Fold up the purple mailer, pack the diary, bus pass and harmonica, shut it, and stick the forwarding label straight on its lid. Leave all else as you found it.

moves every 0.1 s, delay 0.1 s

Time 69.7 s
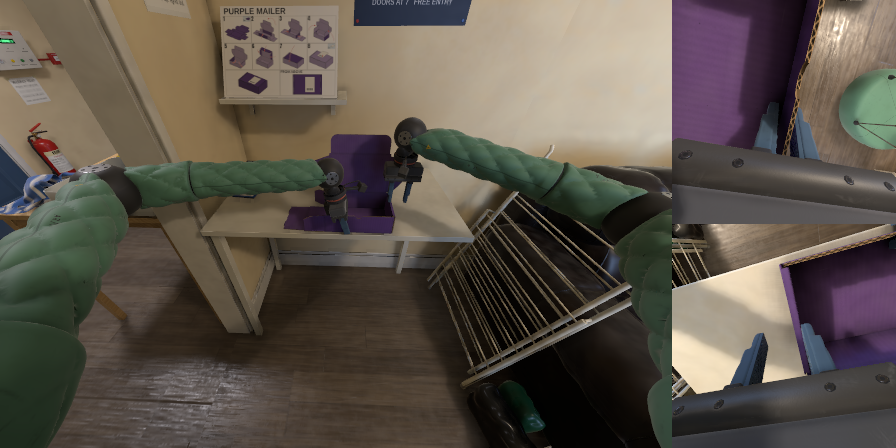C539 R551604412500600500400500506041e647564331 L509624397527596499495500400014e377561353

R499499498500502500500e495502504 L499459500e502482502
R492499493498513502500 L499450500e502480501
R485499488495526505500 L496453498500501499500e501484500
R482500487494534506500 L482471491502501497500e482495490
R483500488494535506500 L467493484504501494500e462509478
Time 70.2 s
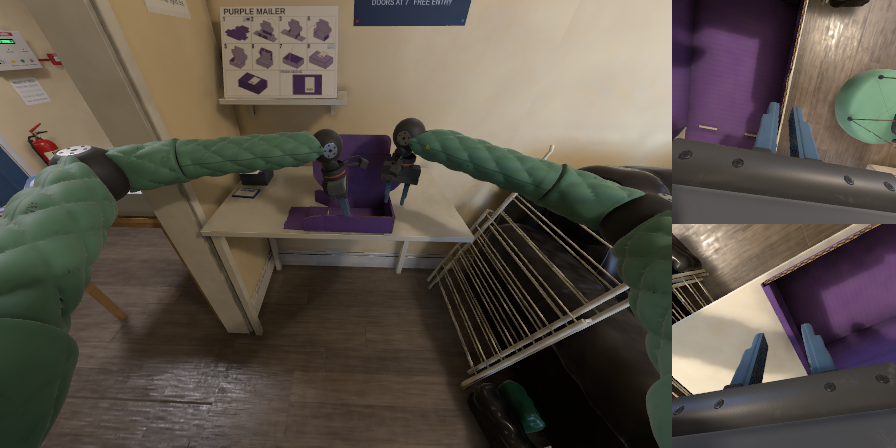C538 R547604409494600496405496532041e647565332 L508604397528596499495501400014e375551352

R482499487494536507500 L459507484505500493500e453517471
R483500487494536507500 L459515487505500492500e456522469
R485499487494535507500 L464521493505501492500e461521470
R485500488494535507500e503511496 L468528497504501493500
R485500488494536507500 L469531500504501493500
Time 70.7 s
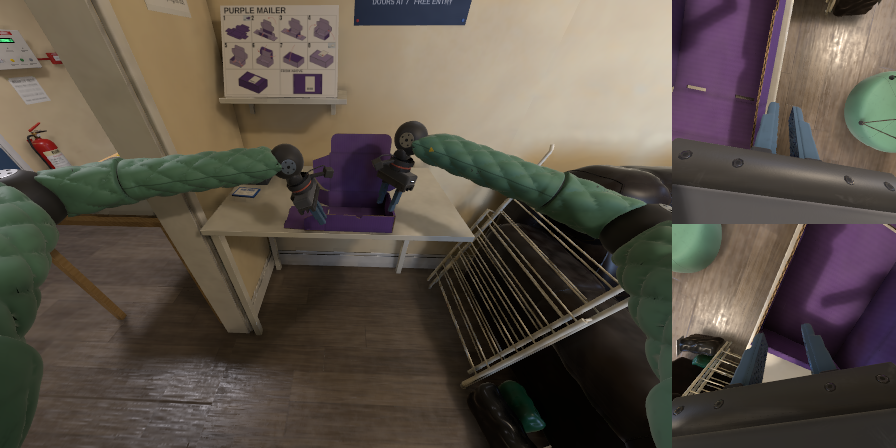C538 R540603404480598494441493581041e649570330 L490608391540591507495510401014e353556337

R484498487494535507500 L472529500504500494500
R482500485495533506500 L483520499
R482501486496528505500
R489514491497516504500 L500499500
R497529496
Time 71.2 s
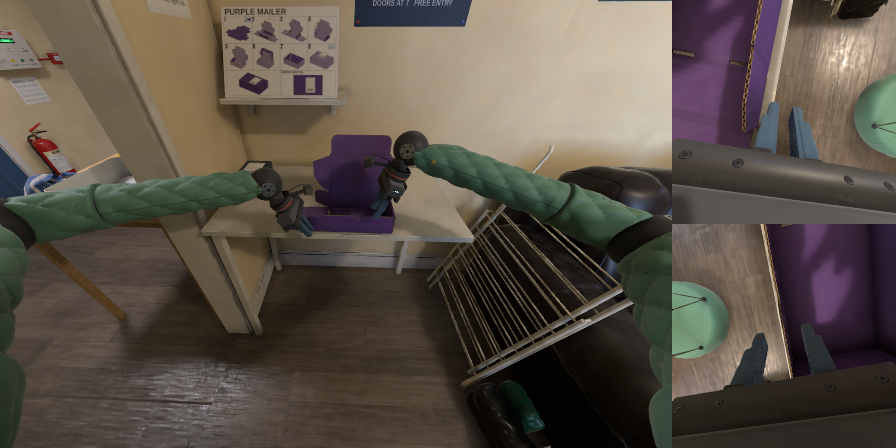C538 R531605397467594501500499600041e652574327 L479621391547587511495515401014e342564326

R501535498 L501499499
R501533499
R501527499
R500518499
R500508499
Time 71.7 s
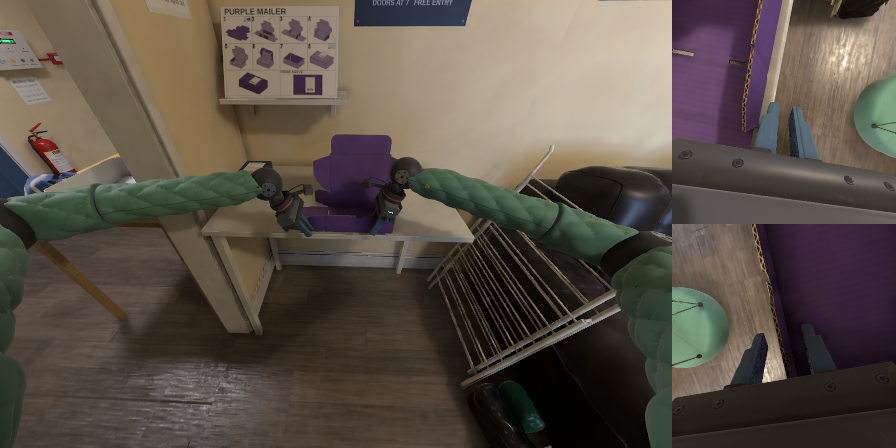C538 R529622396466594501505500600041e652582325 L479621391547588511495515401014e341564326

hold
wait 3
R501498499
R502498499 L502498499
R502498499
hold
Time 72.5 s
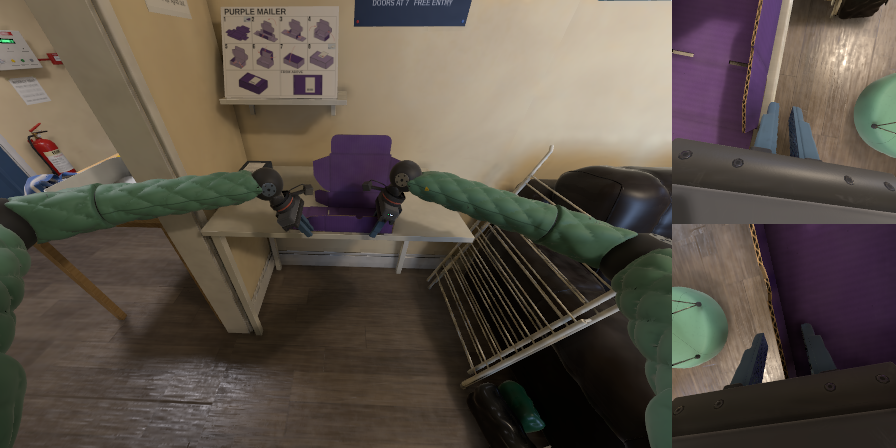C538 R530624396466594501505500600041e652583324 L479621391547588511495515401014e342564326

hold
R501499501500500500460 L501499499500500500486
R502499502500499500500 L502499498500499500500
hold
R501499500 L500499500
R500503499 L497499510498500500500
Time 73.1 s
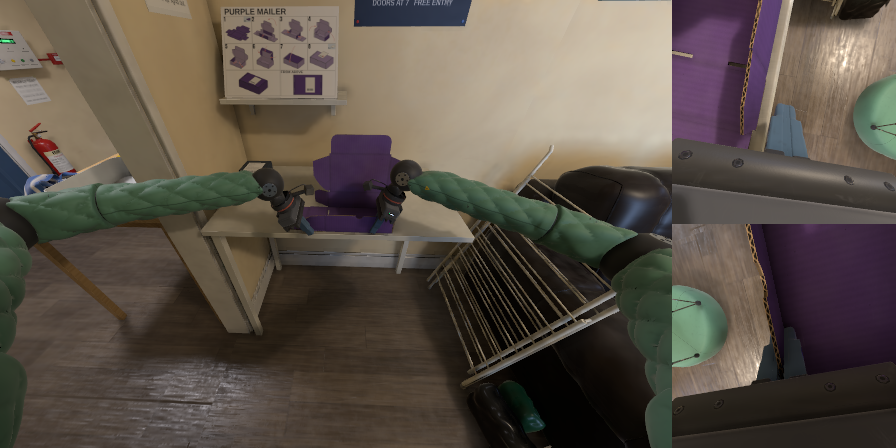C538 R530624397466594501504500600003e652583324 L479621391547588511496515401000e342564327

R500506499 L495498521496500500500
R500507499 L498499527494500500500
L503500528493500500500
L510500527493500500500
L516500525494500501500
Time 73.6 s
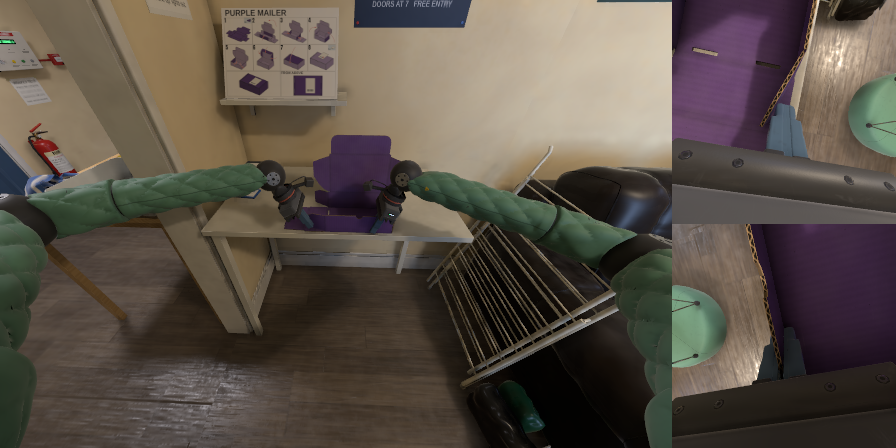C538 R530624398466594502504500600003e652584325 L479621402547588504496506400000e347566332

L523500520494500503500e535500529
Re497502502 L529500514493499504500e537498530
L531499506493499504500e536501526
L528499499494500503500e531501521
L526499491494501503500
